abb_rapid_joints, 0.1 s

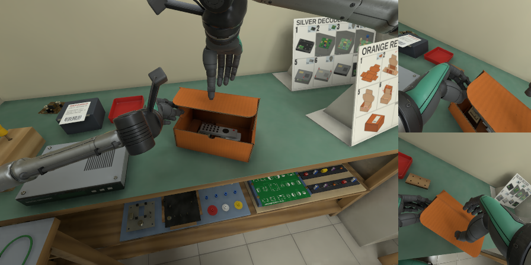R joints 114 19 -86 91 73 -91 75, 542 24 221, -10 1 -100, 99 -7 -10, 61, tips 15 9 124, 21 85 125, 4 85 125, -13 85 122, -28 87 109. L joints 58 54 -60 130 9 -80 140, 557 131 130, 65 -50 -57, -61 -79 0, 4, tips 18 -33 124, 25 -53 125, 5 -50 123, -12 -47 121, -27 -51 109. Torso joints 203. Base. Head 7 34. Camera 163 11 434, 71 10 -70, 12 -99 -2
T_ROB_R: MoveAbsJ [114.2,18.8,-85.7,90.7,73.2,-90.8,75.2], vmax, fine, tool0;
T_ROB_R: g_MoveTo 60.7;
T_ROB_R: Set_thumb [15.0,9.0,124.1];
T_ROB_R: Set_index [20.8,84.8,125.3];
T_ROB_R: Set_middle [3.7,84.6,124.9];
T_ROB_R: Set_ring [-12.7,84.7,121.8];
T_ROB_R: Set_little [-27.8,86.9,109.4];
T_ROB_L: MoveAbsJ [57.7,53.6,-59.6,130.3,8.6,-80.3,139.9], vmax, fine, tool0;
T_ROB_L: g_MoveTo 3.7;
T_ROB_L: Set_thumb [18.2,-33.0,124.5];
T_ROB_L: Set_index [25.3,-53.4,125.2];
T_ROB_L: Set_middle [4.6,-50.0,123.0];
T_ROB_L: Set_ring [-11.8,-47.2,120.9];
T_ROB_L: Set_little [-27.4,-50.7,109.4];
Set_torso [203.5];
Set_base [0.0,0.0,0.0];
Set_head [6.8,34.5];

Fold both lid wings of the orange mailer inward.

T_ROB_R: MoveAbsJ [113.6,18.7,-86.5,92.1,72.3,-92.3,80.3], vmax, fine, tool0;
T_ROB_R: g_MoveTo 61.2;
T_ROB_R: Set_thumb [15.1,9.1,124.1];
T_ROB_R: Set_index [20.5,85.6,124.6];
T_ROB_R: Set_ring [-12.9,84.9,121.8];
T_ROB_R: Set_little [-28.0,86.1,109.3];
T_ROB_L: MoveAbsJ [57.8,53.6,-59.6,130.3,8.6,-80.2,139.8], vmax, fine, tool0;
T_ROB_L: g_MoveTo 8.5;
T_ROB_L: Set_thumb [17.3,-31.5,124.5];
T_ROB_L: Set_index [26.7,-55.5,125.3];
T_ROB_L: Set_middle [3.6,-54.0,124.0];
T_ROB_L: Set_ring [-11.9,-51.2,120.9];
T_ROB_L: Set_little [-27.4,-54.7,109.4];
Set_head [6.8,34.4];
